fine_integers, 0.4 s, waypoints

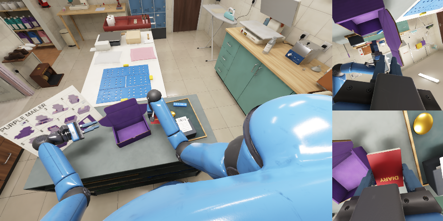R 542 -172 126, 9 1 -100, -36 -93 -4, 67. L 584 173 210, 23 -93 -29, 87 6 49, 16. Base. Camera 87 -49 819, 55 -24 -80, -42 -91 -1
54163,-17156,12558,-30612,5733,-1409,6724,58354,17330,20980,15305,11340,-5372,1616,0,0,0

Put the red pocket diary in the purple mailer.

55177,-661,11846,-31395,1395,50,6274,61471,16145,23522,12846,12066,-9952,1616,-23,5,0
